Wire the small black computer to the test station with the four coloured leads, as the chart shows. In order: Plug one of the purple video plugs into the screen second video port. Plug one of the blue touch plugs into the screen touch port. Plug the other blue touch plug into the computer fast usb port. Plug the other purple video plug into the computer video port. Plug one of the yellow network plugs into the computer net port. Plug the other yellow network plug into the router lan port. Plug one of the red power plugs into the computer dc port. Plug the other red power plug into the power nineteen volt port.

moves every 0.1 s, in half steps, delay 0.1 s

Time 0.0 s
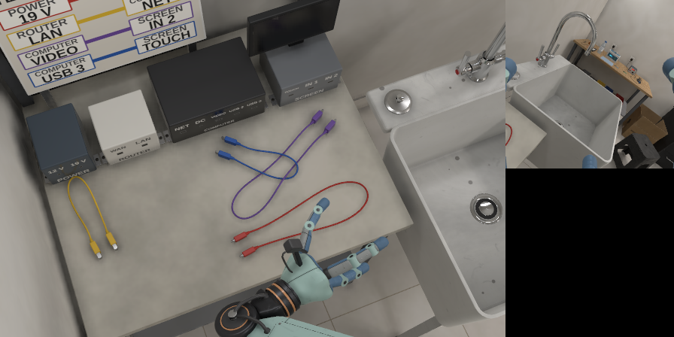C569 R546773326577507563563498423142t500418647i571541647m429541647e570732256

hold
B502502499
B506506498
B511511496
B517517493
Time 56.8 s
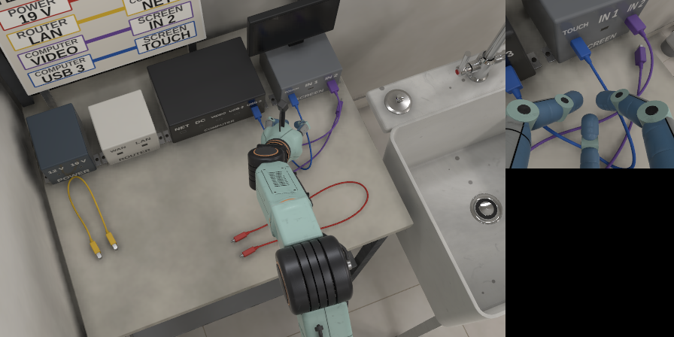C569 R525843410526571566578525443016t500484647i514508647m486509647e524743303

R533500489507566546500
R533502489511562545500
R533506489515562545500
R533510489517560543500
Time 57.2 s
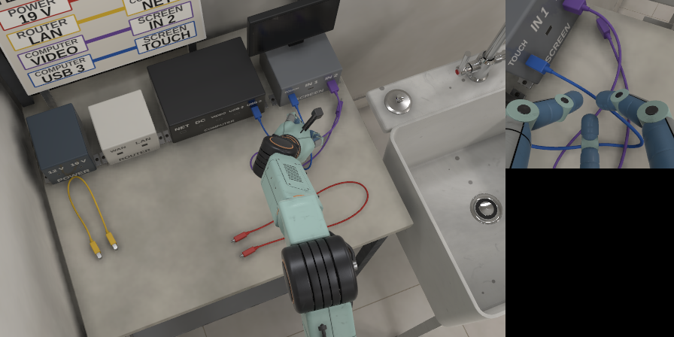C569 R533843408530576557529550418016t500484647i514508647m486509647e526743304

R533514487523558542500
R533514487525556538500
R527514488523548532500
R519512491520534523500
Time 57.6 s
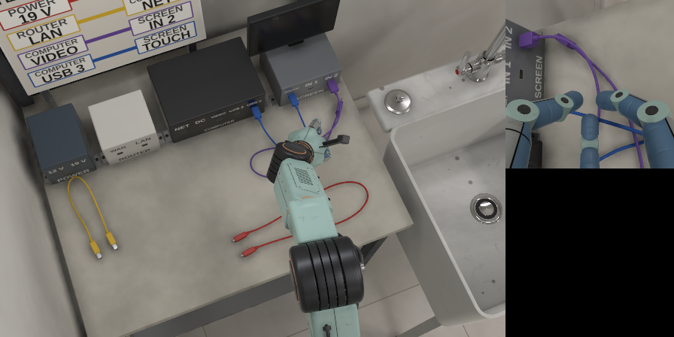C569 R540846405531576557477564427016t500484647i514508647m486509647e528742304

R510506495511518511500
hold
hold
R511516509492496503500t500502500i499499500m502499500
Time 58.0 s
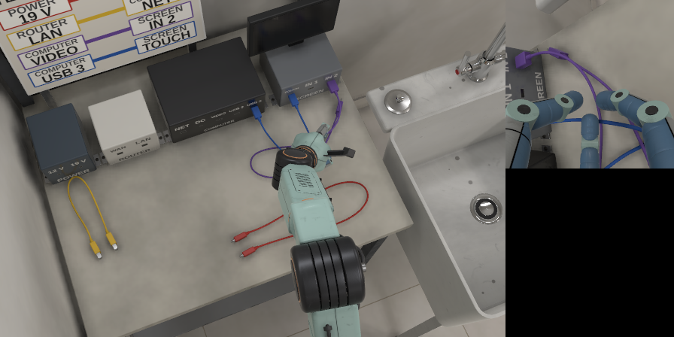C569 R542847404532574559464567435016t500484647i514508647m486509647e529742304

R519530517486492507500t500503499i496498498m504498498
R522538520486490507500t500501500i499499500m500499500
R519540519488492507500m501499500
R511540513492496505500m500500501
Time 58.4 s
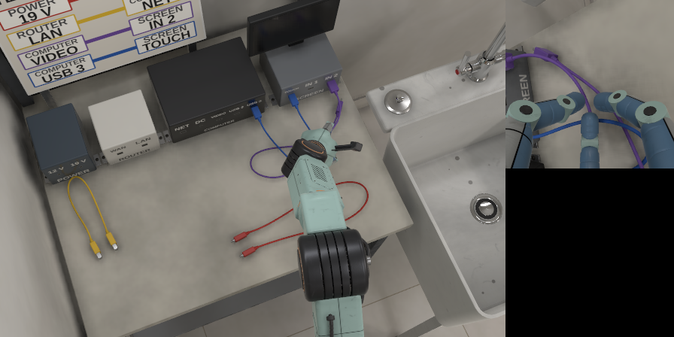C569 R545854408526580554465560428012t500486646i512507646m487507646e531745308

R502534506t500504500i496498500m504498500
R498520500t500505500m504498500
R500508498t500505500i495498500m505498500
R500506498t500505500i496499500m504500500
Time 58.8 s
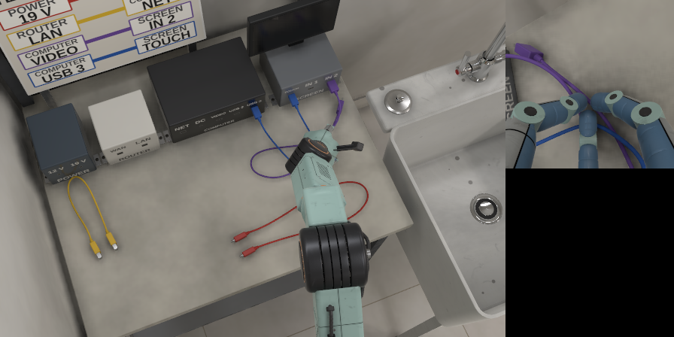C569 R546859409524582552465558426004t500490647i508504646m490503646e532749312

Rt500505500i496499500m504500500
R500504498t500505500i496499501m505500501
Rt500506499i496499500
Rt500508499i495499500m506499500
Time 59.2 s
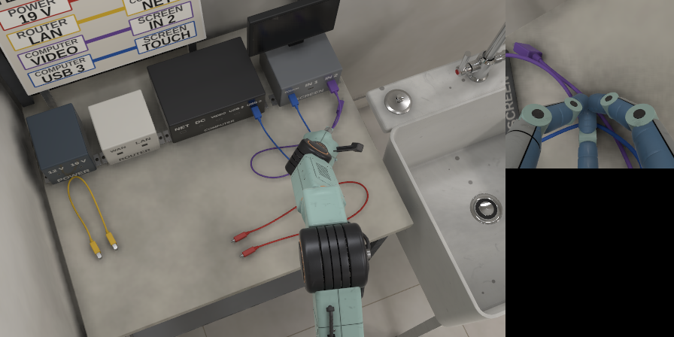C569 R546859408524582552465558426000t500491648i507502647m492502647e532749312

Rt500509498i494498499m507499499
Rt500506497i495499498m505500498
Rt500511494i490496494m511496494
Rt500515492i485493491m516493491
Rt500518491i482491489m519492489
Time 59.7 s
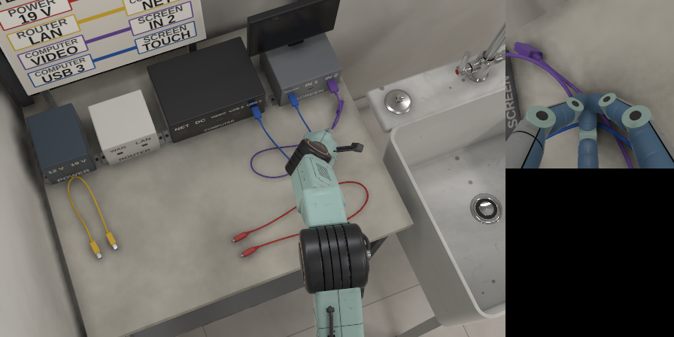C569 R546859408524582552465558426000t500492649i506502647m493501648e532749312

hold
hold
R513506489
R524506478502502498500
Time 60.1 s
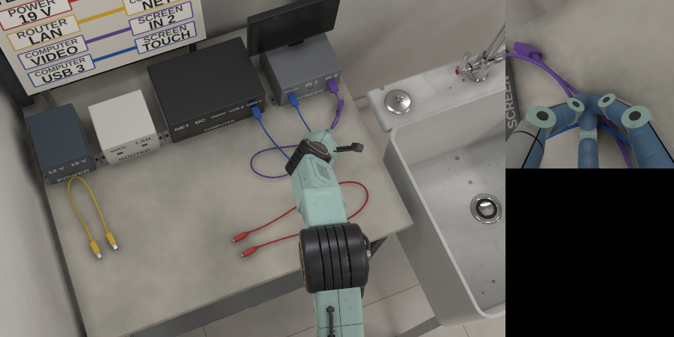C569 R546859408524582552465558426000t500493649i505502648m494501648e532749312

R530504468504504498500
R527504460504504498500
R523504456504504498500
R516504453504504498500
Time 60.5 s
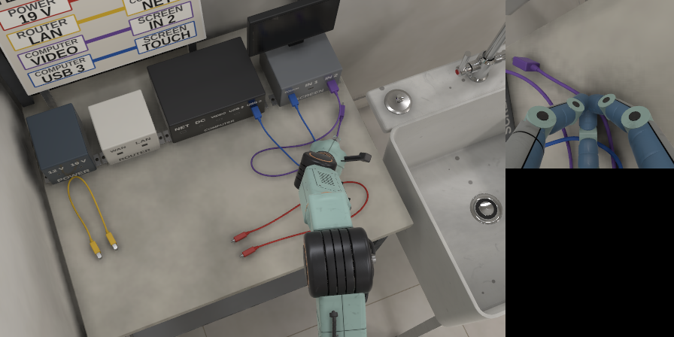C569 R551859402526580554464560428000t500493649i505502648m494502648e534746309

R514504453504504496500
R512504453504504496500
R512504453504506498500
R510504453
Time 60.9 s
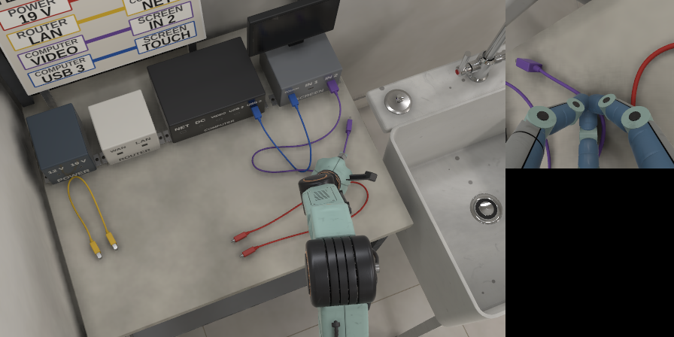C569 R554859392530577556464563431000t500493649i505502648m494502648e534742304

R511502455502504498500
R511502459504504498500
R506502475
Rm518491488
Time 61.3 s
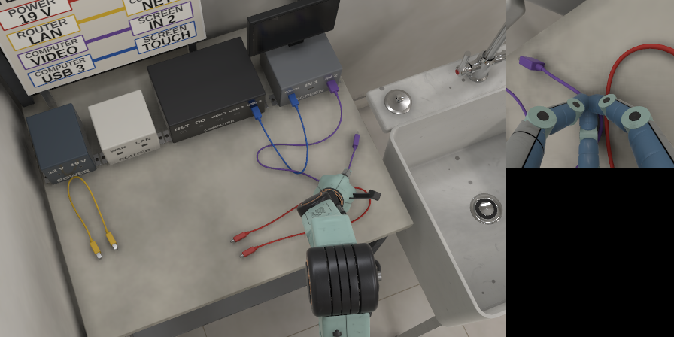C569 R556859383532576557463565434000t500493649i505502648m494502648e534739301

hold
hold
hold
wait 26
R488502497502512498500
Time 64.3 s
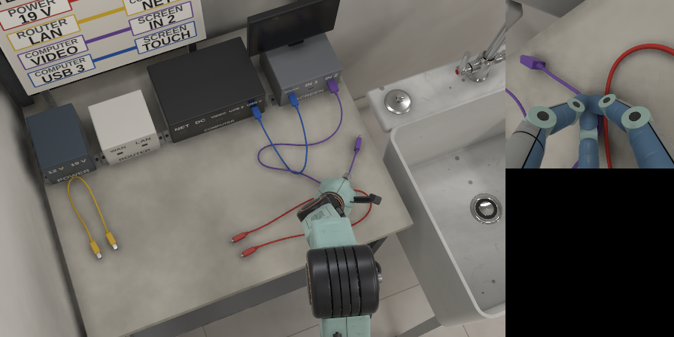C569 R557859382532575557463566434000t500493649i505502648m494502648e534738300

R476502496502522498500
R465502495502528498500
R463502495502530498500
R462502495502532498500
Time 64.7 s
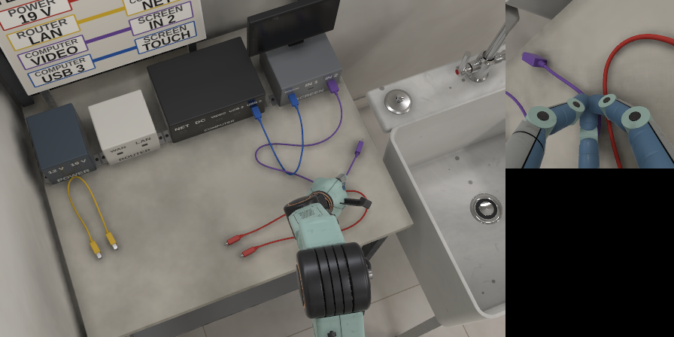C569 R553859381541574553455567441000t500493649i505502648m494502648e530740301

R462502495502532498500
R463502495502530498500
R467502494502526498500
R480502496502516498500
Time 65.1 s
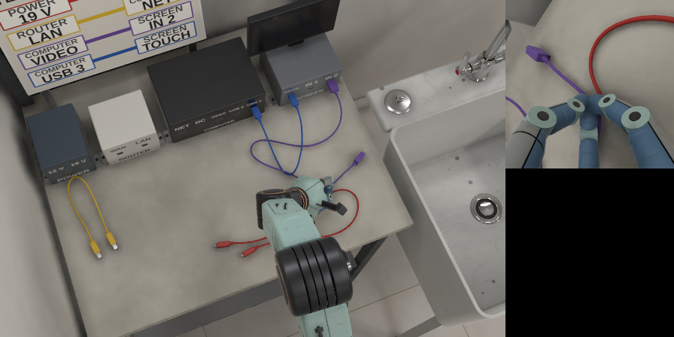C569 R545859380553573543444569454000t500493649i505502648m494502648e523743303

hold
hold
hold
hold
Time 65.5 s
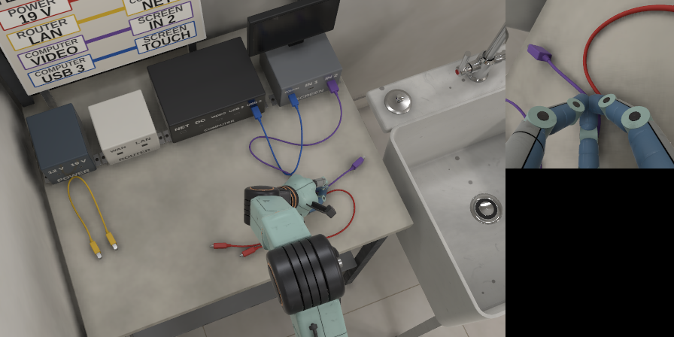C569 R543860379557572540441570459000t500493649i505502648m494502648e521745304

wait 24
R500500502
R500496502t500510493i490495492m511495492
R502482502t500496497i503502497m498503497
R506468502t500487498i512507499m489507499
R517466509504494496500t500487499i512507500m488508500
R527470516507490491500m490506501
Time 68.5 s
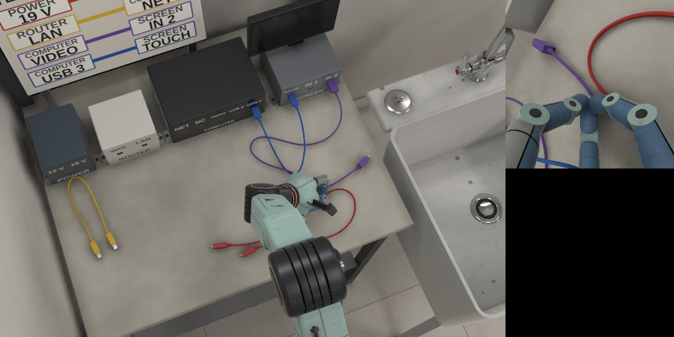C569 R543856380557572540441569459003t500489647i508504646m492504646e522743302

R536478521507488489500
R540482523509488489500
R538484523511488489500
R534486522509488489500
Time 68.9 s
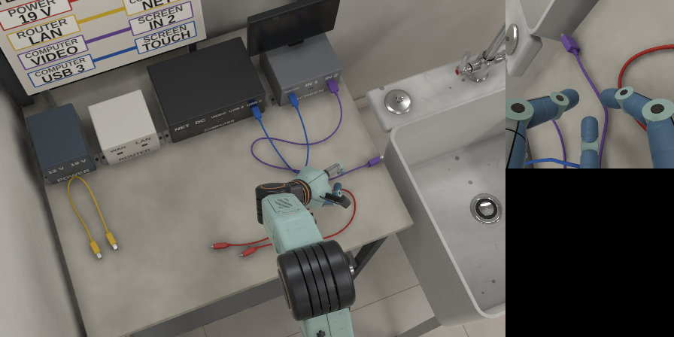C569 R550850384558565548450576458025t500479647i518510647m482510647e525741301

R521492512506492494500
hold
hold
R500500500
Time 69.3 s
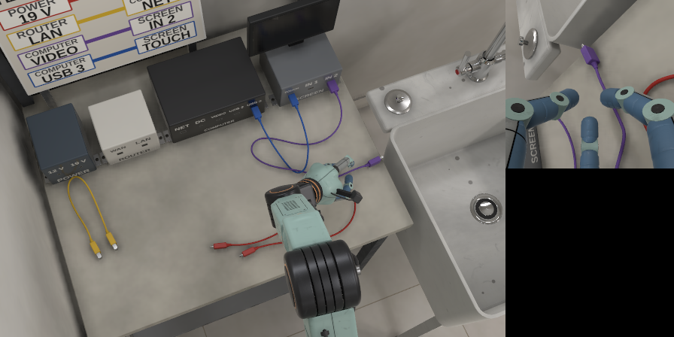C569 R555848387558560555456580459025t500479647i518510647m482510647e527741301

R504500502500502500500
R515500511500516500500
R525500518500530500500
R532500524500538500500
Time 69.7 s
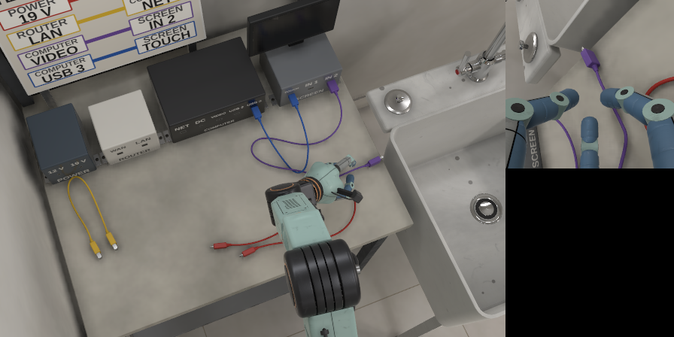C569 R557848388561560552454580461025t500479647i518510647m482510647e527742303

R532500524500538498500
R519500515500524498500
R506500504500508500500
R500500498
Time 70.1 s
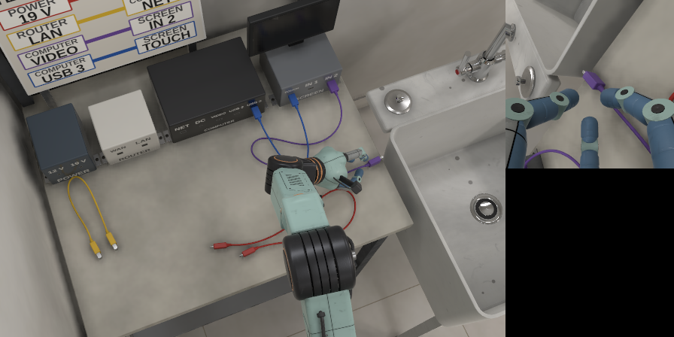C569 R563848392572560535446580473025t500479647i518510647m482510647e527748309

hold
hold
hold
R519510509
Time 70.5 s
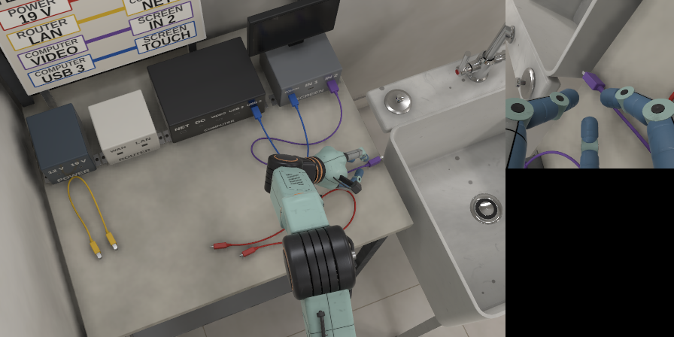C569 R563848392572560535446580473025t500479647i518510647m482510647e527748309

R538522519
R544528525
R542532521
R527534514
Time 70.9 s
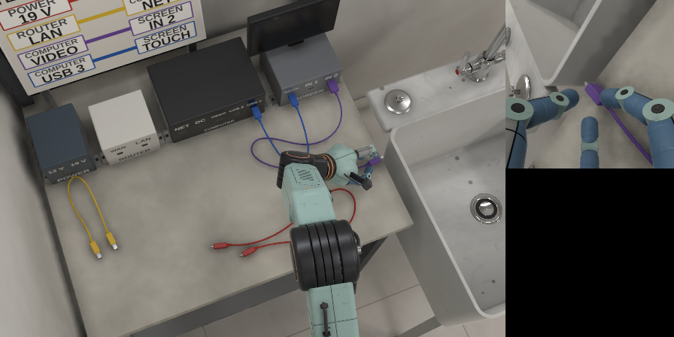C569 R571853395572560535446580473025t500479647i518510647m482510647e529752313

R517534509
R506520504
hold
R500502500500498500500
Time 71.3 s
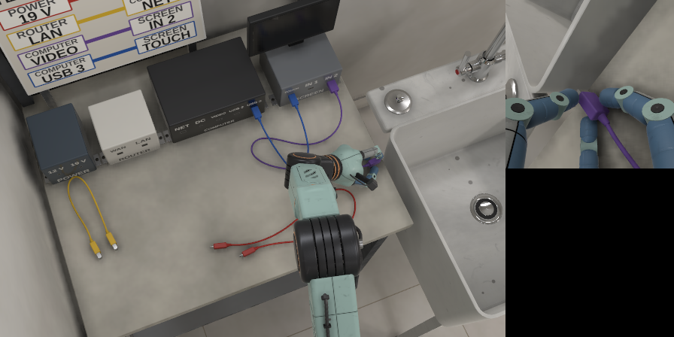C569 R574859397572560535446580473024t500479647i518509647m482509646e531756317

Ri500502500m499502500
hold
Rt500505500i495499500m504500501
R500500500i496499500
R500498500500502500500t500505500i496499500m504499500
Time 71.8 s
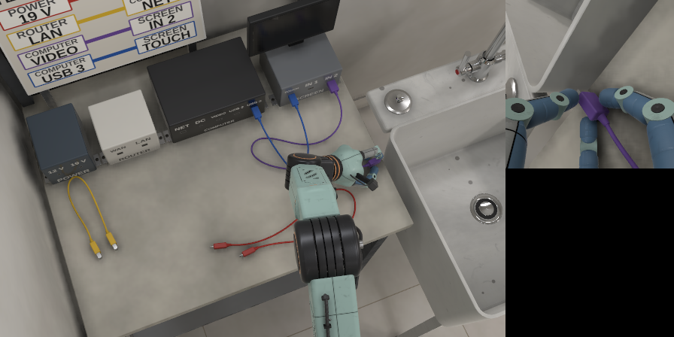C569 R574859397571560536446580473023t500480647i517509646m482509646e531756317

Rt500505500i496498500m505498500
R498502500t500505500i496498500m505497500
Rt500501500i496498500
R498502498t500503498i497499498m503499498
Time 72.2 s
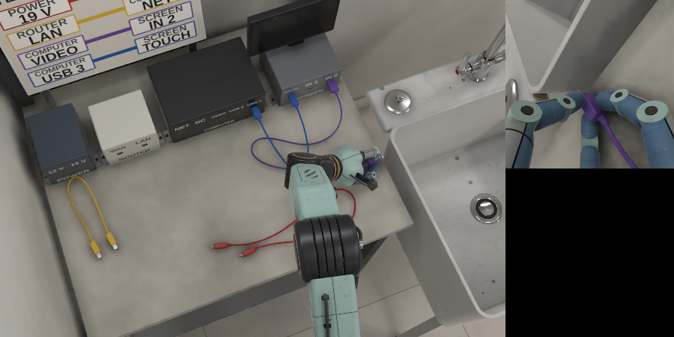C569 R574859397572560535446580474014t500485647i513507647m487507647e531756317

Rt500508496i492496495m508496495
Rt500513494i487494492m512494492
R500500500t500513494i486493492m514493492
R500498500i487493493
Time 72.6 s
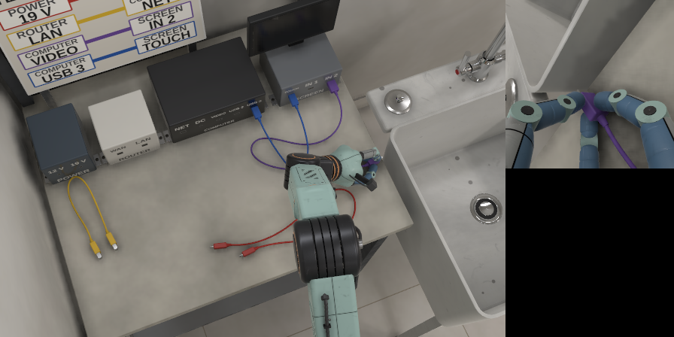C569 R574859397572560535446580474011t500486647i512506646m488506646e531756317

R500496500
R500490500t500510495
R500482500
R500476500
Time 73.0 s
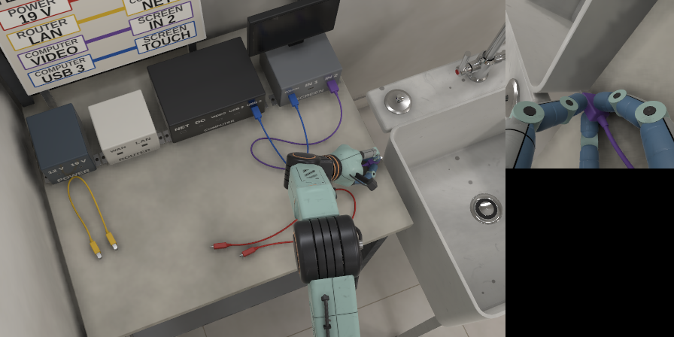C569 R573857397572560535446580473009t500489646i512506646m489506646e531755316

R500472500
R500470500
R500480500
hold
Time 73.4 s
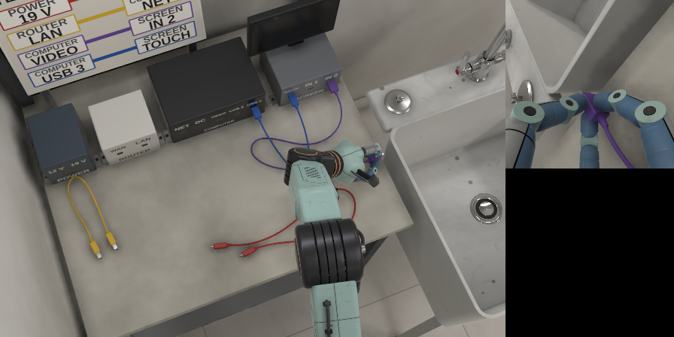C569 R573852397572560535446580474009t500489646i512506646m489506646e531752314

hold
hold
R488480501496494496500
R474462502487486493500i486494492m514494492
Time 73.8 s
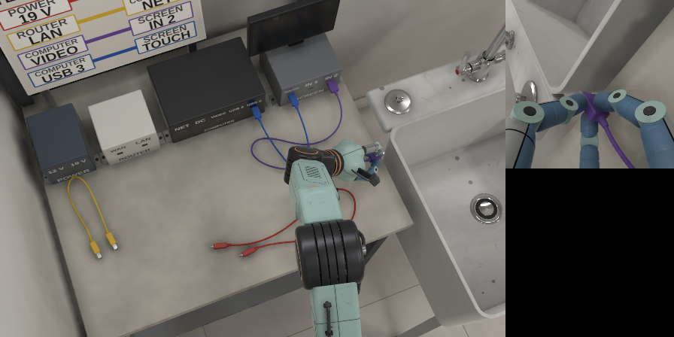C569 R573850397572560535446580473009t500489646i512506646m489506646e531751313

R454460501479474488500
R436468503473464482500
R426478502470460476500
R424484502470460474500
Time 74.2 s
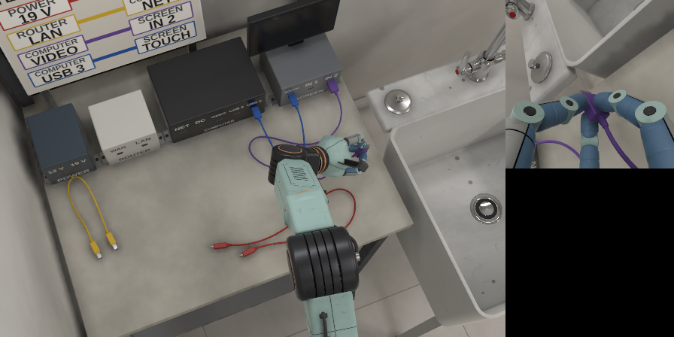C569 R562842398570559541464578449009t500489646i512506646m489506646e528747309

R426490504472460472500
R426492504476460470500
R424498502477458468500
R426502502479458467500
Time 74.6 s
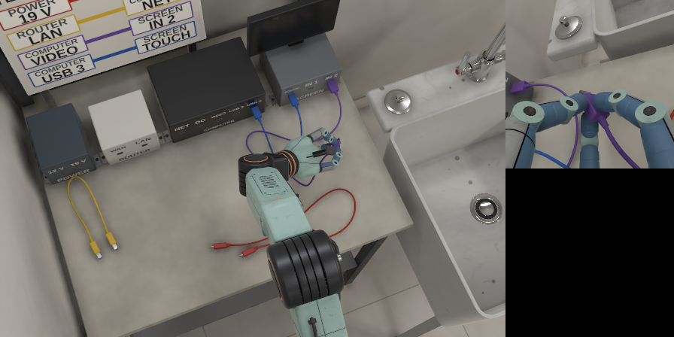C569 R545840398568553551500569428009t500489646i512506646m489506646e521747307

R424502502481458465500
R424500502485458463500
R426502502489460463500
R426504502491458461500
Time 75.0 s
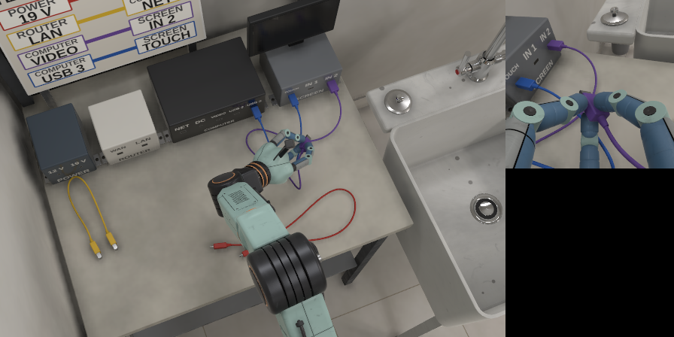C569 R528840399563542565540554426009t500489646i512506646m489506646e514749305

R426504502495458460500
R426506502497458462500
R426510502499458462500
R426516502503458460500
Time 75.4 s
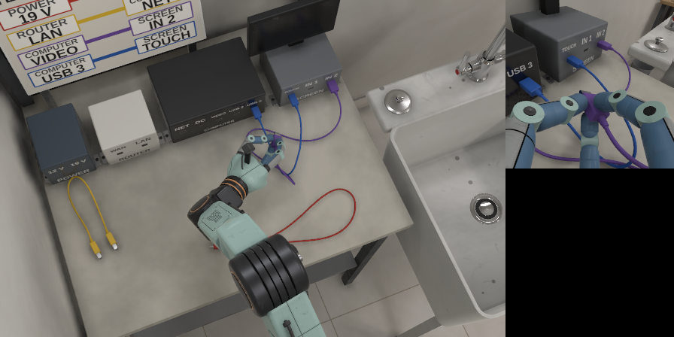C569 R512841400551528581574533442009t500489646i512506646m489506646e508752305

R426522504507458459500
R426528506509458463500t500508496i485495492m515495492
R429532513512460467500
R434534523512464469500
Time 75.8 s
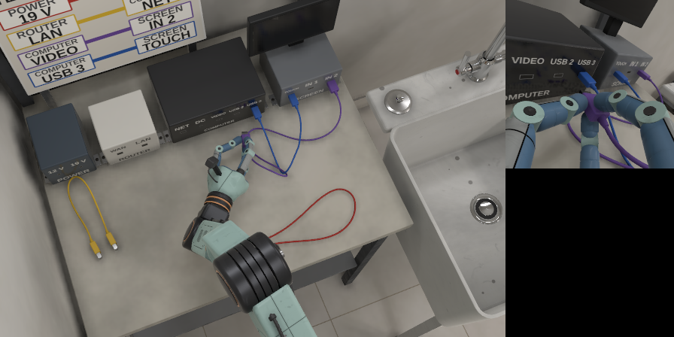C569 R495845402529512595595510470009t500489646i512507646m489507646e501760308

R450530532508476479500
R471522534503488492500
R488510523502496498500
R499502508
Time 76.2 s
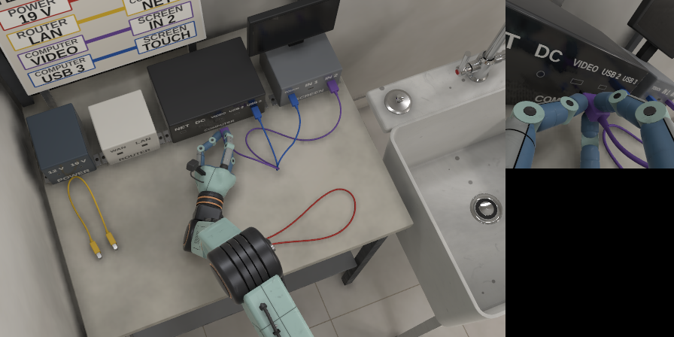C569 R485851408516505599599498484009t500489646i512507646m489507646e498770313

hold
hold
R496500506i484494491m516494490
R491500511502500498500t500509495i483494490m517493489
R493502511
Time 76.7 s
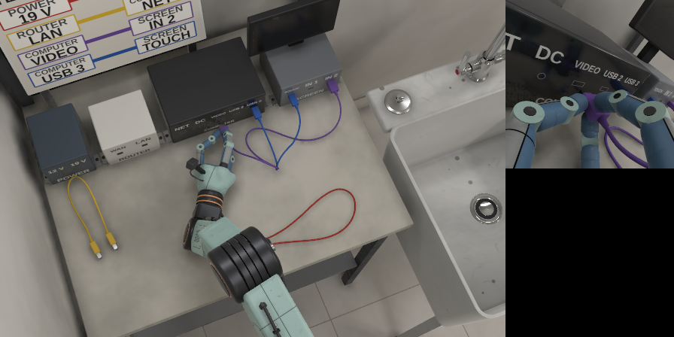C569 R485851409516504599599499484009t500489646i512507646m489507646e498771314

R495500508
R497500508m518493490
R497500508i482493490
R497500508500502500500
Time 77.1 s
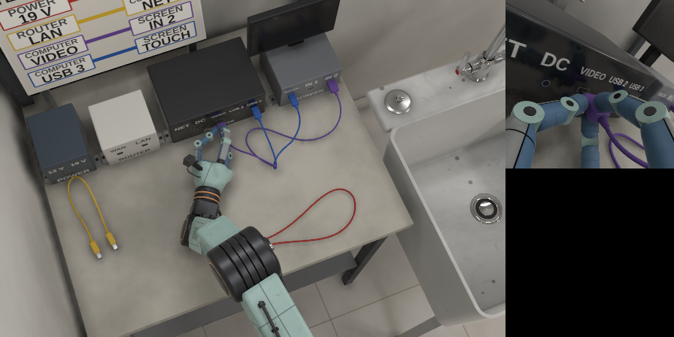C569 R483851411516503599599498484008t500489645i511507646m489507646e498773314

R495500508500504500500
R499500510500496500500
R501500510500486500500
R501500510500492500500
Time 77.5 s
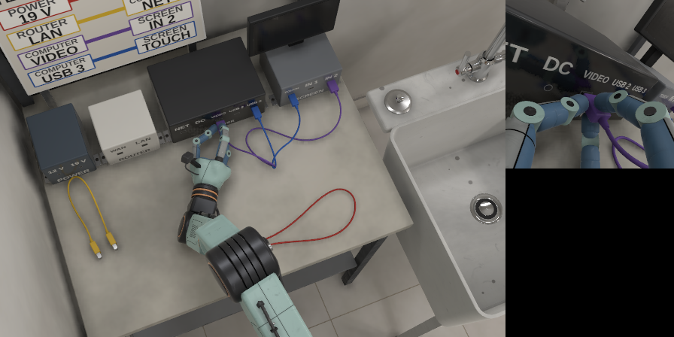C569 R483851413516503599599498484008t500490645i511507646m489507646e498774315

R497500512500504500500
hold
Rt500507497i483493490m518493490
hold
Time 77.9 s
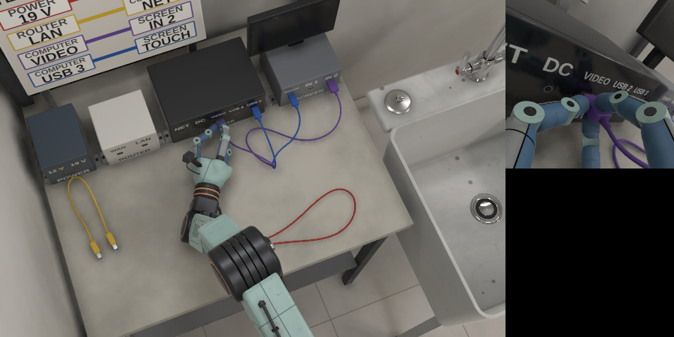C569 R483851413515503599599498485008t500491645i511508646m489508646e498774315

hold
R499502510i479491488m520491488
R497502512t500509496i478490487m521490487
R497502514i478490486m522490486
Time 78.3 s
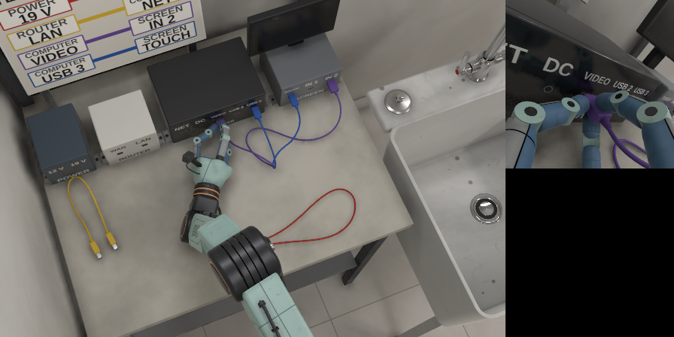C569 R483851413515503599599498485008t500491645i512508646m490508646e498774315

R497502516i479490487m521490487
R497502516
R497502518t500508496
R499500514
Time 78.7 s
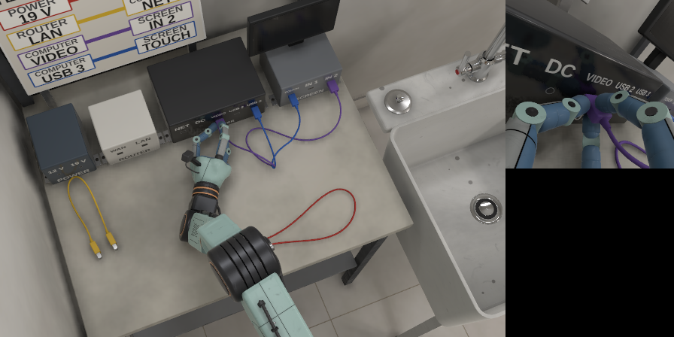C569 R482851414515503599599498485008t500491645i511508645m489508646e498775315

R499498514
R499500514
R499500514
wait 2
R499498508494500498500t500504498i489495495m512495494
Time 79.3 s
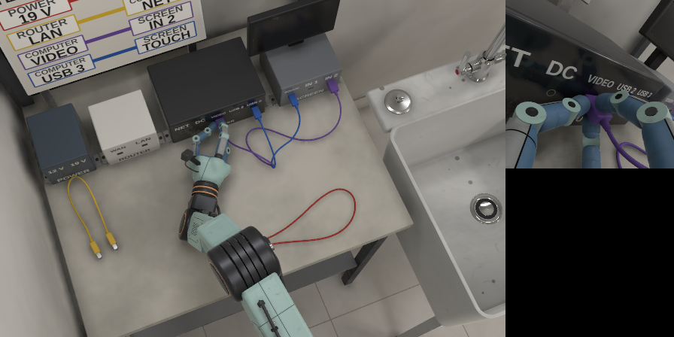C569 R482851415515503599599498485008t500492645i511508645m489508646e498775315

R498496500490500497500t500499500i499500500m501500500
R498496500t500498500i502501500m499501500
R498498502498500498500t500496500i504502500m497502500
hold
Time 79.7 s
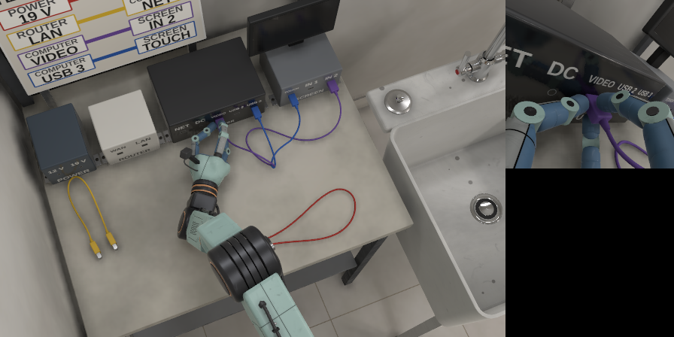C569 R482851414515508599599495485013t500489645i513509646m486509647e498772314

R500498500m499501499
R499498490496500498500i499499500
R499496482490500497500
R498494472486500495500
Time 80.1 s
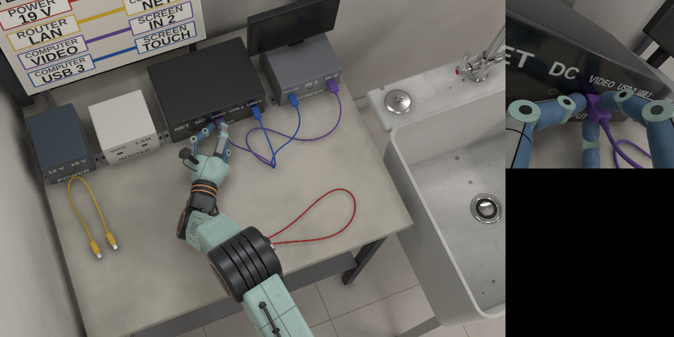C569 R481850413515510598599494485017t500487645i515510646m485510646e498772314

R497490466481500491500t500494500i502501500m498501500
R496482472475500490500t500493501i504501500m497501500
R499468482471500490500i504501501
R501444484469500488500t500496502i503501501
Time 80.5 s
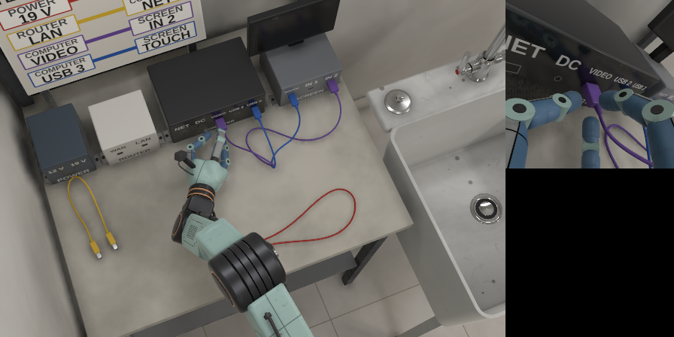C569 R481848407516524596598486487022t500482645i516510646m483511646e499762308

R496430478467498488500t500498501m499500501
R454450481478484500500
R407478489489470513500i501500500m500499500
R385494485491464519500
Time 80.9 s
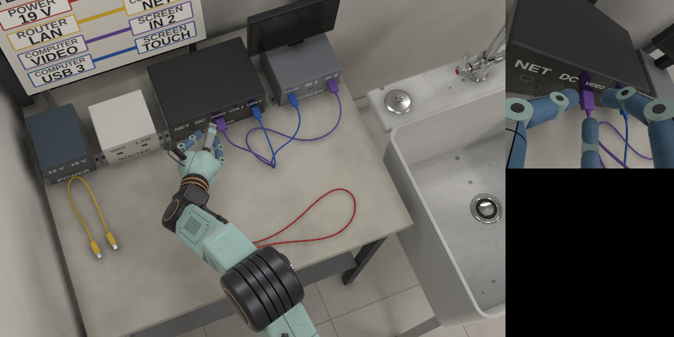C569 R474837403509541591598481499027t500479647i518511647m481511647e505748299

R380496473491460519500
R370498458487456519500
R369500444483454517500
R372504427479450512500
